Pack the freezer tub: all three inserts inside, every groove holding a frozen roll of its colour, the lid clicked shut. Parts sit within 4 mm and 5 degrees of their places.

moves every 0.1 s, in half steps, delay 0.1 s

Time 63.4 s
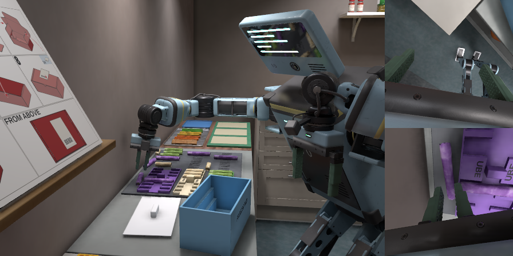C512 R451612595482598495596518520020e514559655 L569573448500600500463500593110e635545421

R539502439500404498500e495506486
R539502439500404498500e492506480
R538510443500406498500e491504477
R535516449500414500500
R527514463500436500500
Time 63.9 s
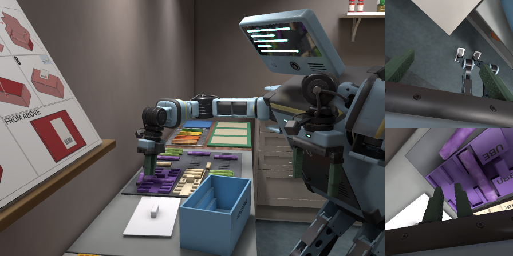C512 R462613579492598484545518587020e512560651 L569574448500600500463500593110e635545421

R518508477500460500500
R507504489498480500500
hold
R500500500
hold
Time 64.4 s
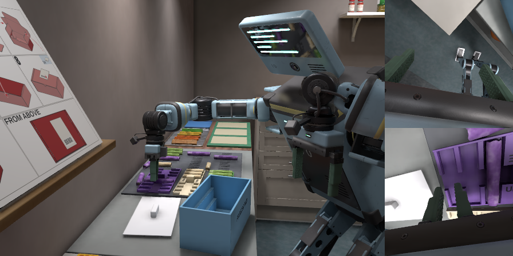C512 R466615573498598481513519597020e511562648 L569573448500600500463500593110e635546421

R500498500500502500505
R500490502
R497482505500506500500
R488486516500526500500
R479496530502550500500
R469500546502572500500
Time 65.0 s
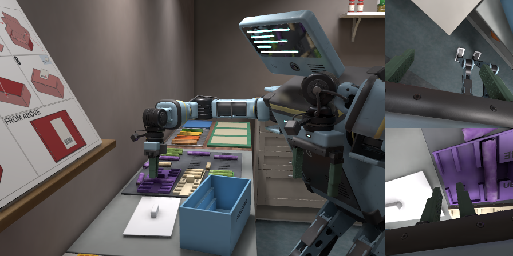C512 R465612575496598481521519596025e511561649 L569573448500600500463500593110e635546421

R464502555502588500500e509492523
R461500561502596499500e508490518
R462500559502598499500e506494512
R464504559502594499500e503496507
R466504556502588499500e503496505
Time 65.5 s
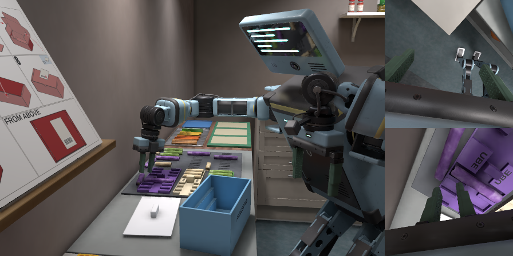C512 R455612589486599491585516551025e513559654 L569573448500600500463500593110e636545421

R476502542500568498500
R486500525500542500500
R493500511500520500500
R497500503
hold
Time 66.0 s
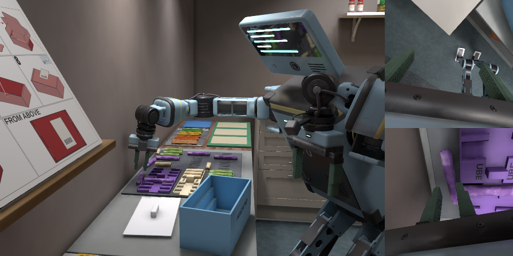C512 R449613599485599499599515500025e513559654 L569573448500600500463500593110e635545421

hold
R510506502500504500500
R521514507500510500500
R534524514500518500500
R543530516498522500500
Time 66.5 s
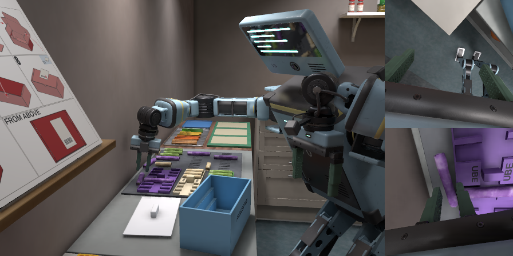C512 R452615600485599500599515495025e514560656 L569573448500600500463500593110e635545421

R540524513498518500500
R532512505500512500500
R523504499
R517502498
R505498497500496500500
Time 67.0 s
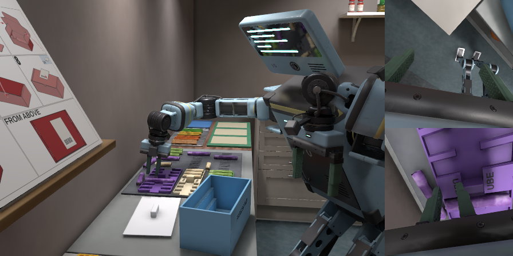C512 R461619602485599501597515483025e517562662 L569573448500600500463500593110e635545421

R491494496500494500500
R473486494500490500500e490488483
R461480491500486500500
R457478490500484500500
R459478490500484500500
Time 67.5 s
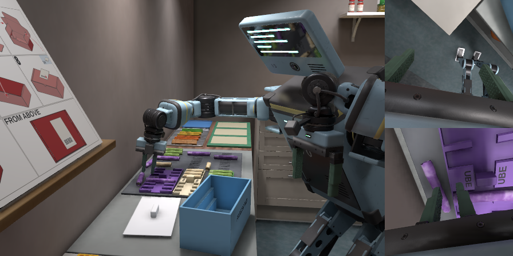C512 R455616601485599500599515492025e516560659 L569574448500600500463500593110e635546421

R469484493500488500500
R481490495500492500500
R490496498
hold
R500500500
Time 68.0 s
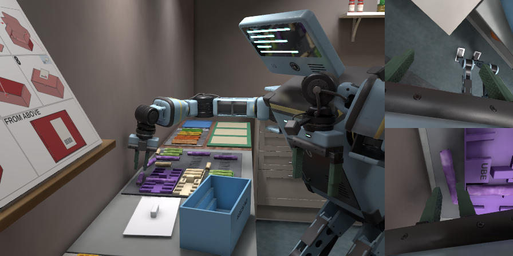C512 R449613599485599499599515500025e513559654 L569573448500600500463500593110e635546421

hold
R500502500
R500510502
R500522502
R500538502
R500550500
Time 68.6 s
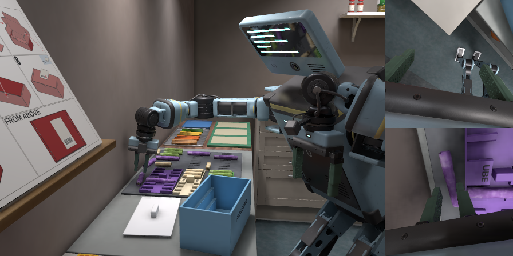C512 R449616599485599499599515500025e513560654 L569573448500600500463500593110e635546421

R500542500
R500528500
R500512500
hold
R500500500
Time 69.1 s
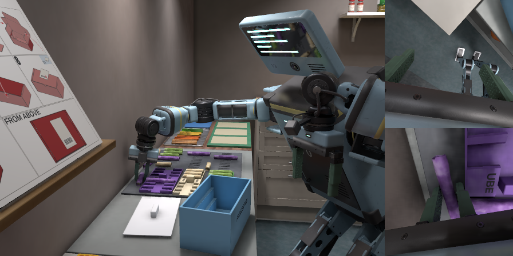C512 R449624599485599499599515500025e513564654 L569573448500600500463500593110e635546421

hold
R500500500500500498495
hold
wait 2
R500480500
R500458498500498500500e500478502
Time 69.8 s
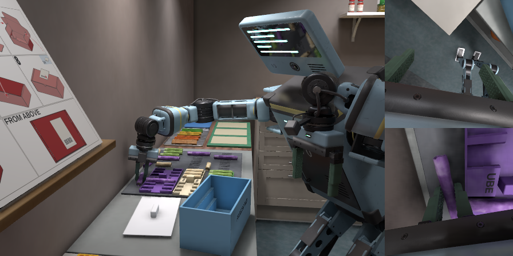C512 R449624599486599499599514500020e513564653 L569573448500600500463500593110e635546421

R506444491500486500500e501472504
R515444481500470500500e501476504
R526464461500440500500e501486502
R538486443500414500500e496496493
R545498432500400498500e496504489
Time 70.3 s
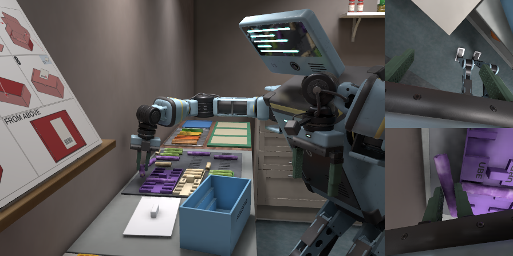C512 R452612595486599496596515524020e513559654 L569573448500600500463500593110e635545421

R547500433500394498500e494506482
R547506433499396498500e491502477
R545514439499402498500
R535514455500424500500
R521510470500452500500
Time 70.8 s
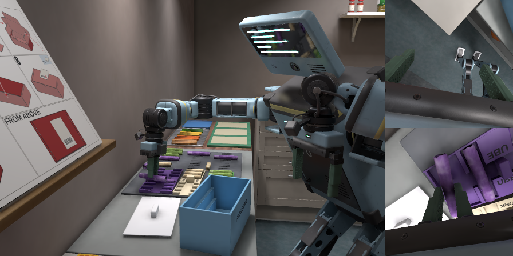C512 R465613577496599486536514592020e511560649 L569574448500600500463500593110e635546421

R511508486500476500500
hold
hold
hold
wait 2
R498506500
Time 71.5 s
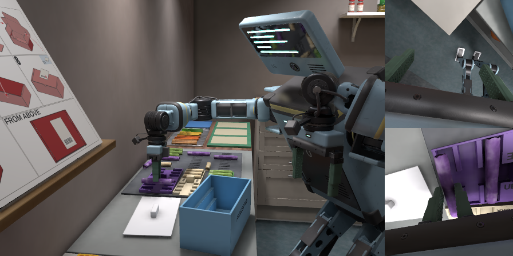C512 R468615573499599486513514598020e510561647 L569573448500600500463500593110e635546421

R498516500
R500530500500500502500
R500536502
R500532502
R500520500
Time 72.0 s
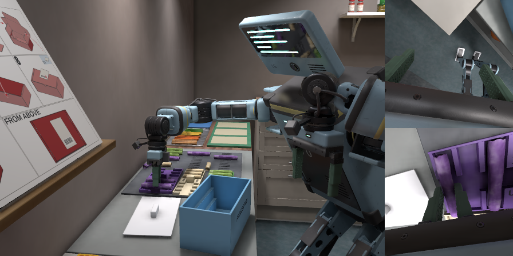C512 R468620573498599486514515598020e511564647 L569574448500600500463500593110e635546421

R502512500
hold
hold
hold
hold
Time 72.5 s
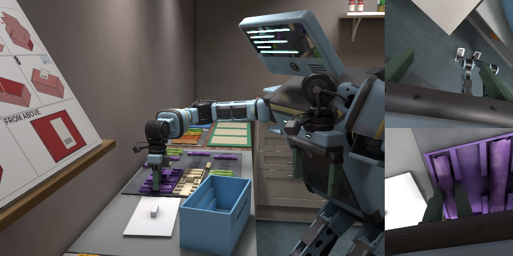C512 R468623573498599485514515598020e511565647 L569573448500600500463500593110e635546421

R500500500500500500505
hold
hold
hold
hold
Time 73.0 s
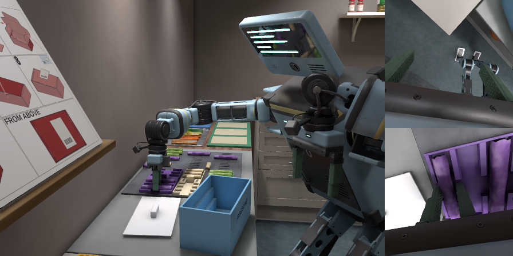C512 R468623573498599485514515598025e511565647 L569573448500600500463500593110e635546421

hold
hold
R500480500
R500460502
R501450515e503472513
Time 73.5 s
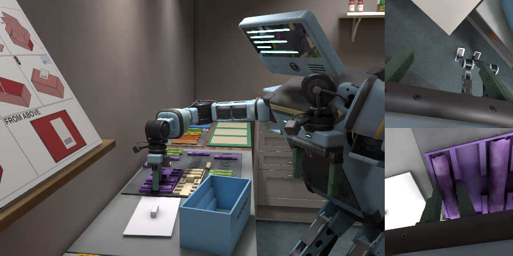C512 R468622573498599485514515598025e511565647 L569574448500600500463500593110e635546421

R502452535
R504468573502500499500
R506490608504500499500
R505498628506500499500
R505500637507498497500
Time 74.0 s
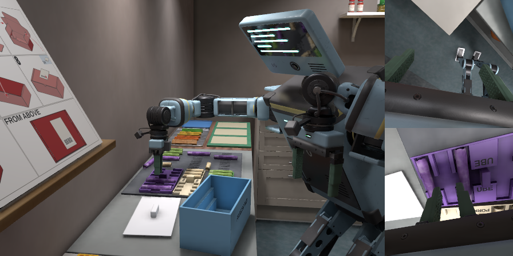C512 R469612588498599487514513598025e515560658 L569574448500600500463500593110e636545421

R506500639507498497500e555490581
R506500639506500499500e558488575
R506500639506500499500
R506500639507500497500
R505500639507500497500
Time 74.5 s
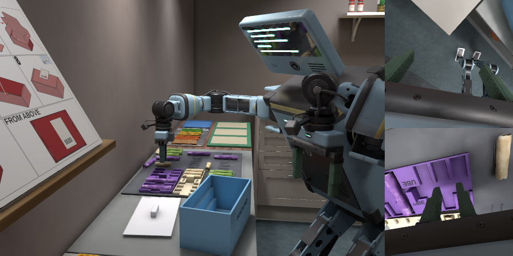C512 R470612626499600492513508599025e531558680 L569573448500600500463500593110e636545421

R505500639506498499500
R505502635506498499500
R506502625506500499500
R505502592
R503502558504500499500
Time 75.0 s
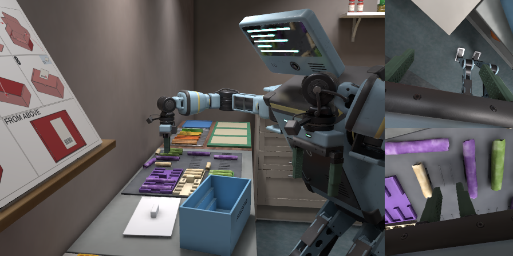C512 R472613663500600497512503599025e545558691 L569573448500600500463500593110e636545421

R500500527
hold
R500500500
hold
R500502500500500500503
R496510499500502500500
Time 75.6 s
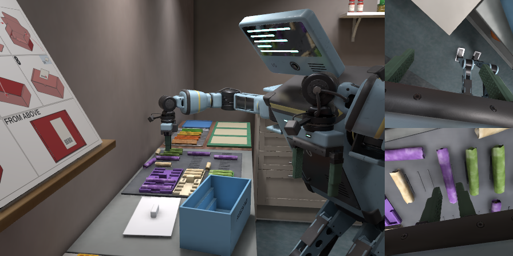C512 R472613671500600499512501599025e547557692 L569573448500600500463500593110e636545421

R494522501500504502500
R496538501
R498550501
R500544500
R500528500
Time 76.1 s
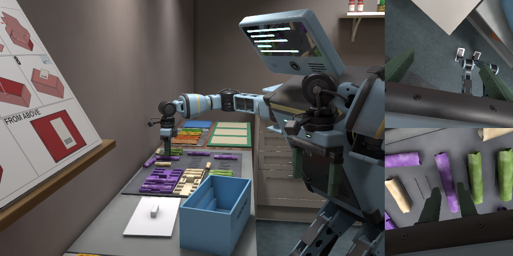C512 R471621671499600499514501599028e546559692 L569573448500600500463500593110e635545421

R500514500
hold
hold
hold
R500498500500500500491
hold
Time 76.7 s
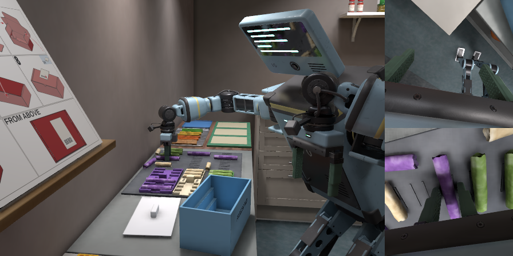C512 R471625671499600499514501599028e546559692 L569573448500600500463500593110e635545421

hold
hold
hold
hold
R500484500
R500466498
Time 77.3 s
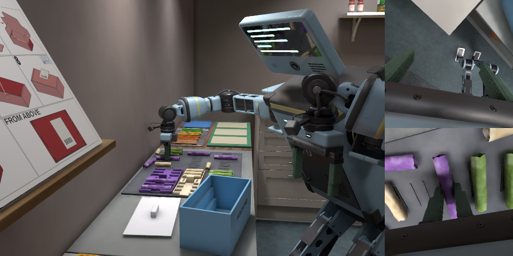C512 R471624671500600499514501599019e546559692 L569573448500600500463500593110e636545421

R501448488
R502442474
R503458443
R506482411e475496486
R508496389e466498478
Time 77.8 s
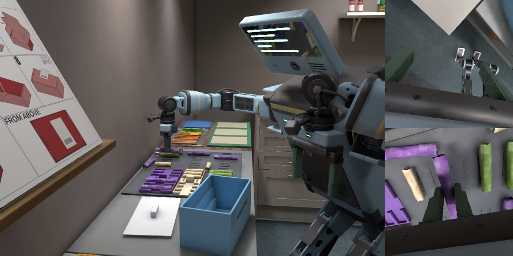C512 R472612662499600499514501599019e545558691 L569573448500600500463500593110e635545421

R508500379e458502470
R509504381e455504465
R507504391e455500463
R507512419
R504518449
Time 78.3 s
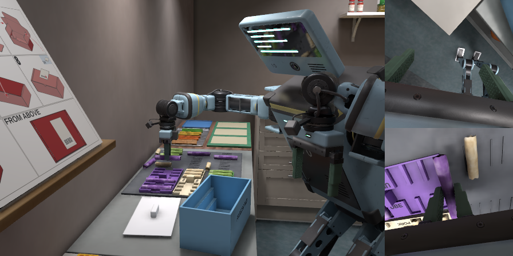C512 R474613631500600500514500599019e534558683 L569574448500600500463500593110e635545421

R501512478
R501504494
hold
hold
R502508500
R502516499
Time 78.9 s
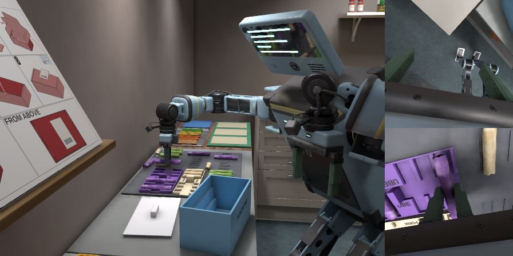C512 R474615627500600499514501599019e531559680 L569573448500600500463500593110e635546421

R502528499
R500534500
R500532502
R500520500
R500510500
